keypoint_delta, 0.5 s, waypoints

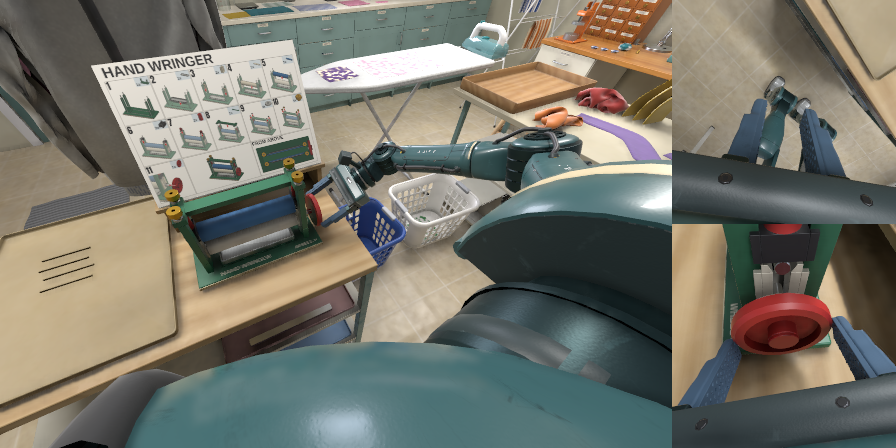R -44 480 488, -80 55 -24, -43 -26 86, 85. L -420 261 -3, -1 100 -1, 46 1 89, 32. Base. Head -35 48. Camera 548, 0 74 67, 100 0 0

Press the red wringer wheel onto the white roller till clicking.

R491500496496497508504502491 B500500500 E501500
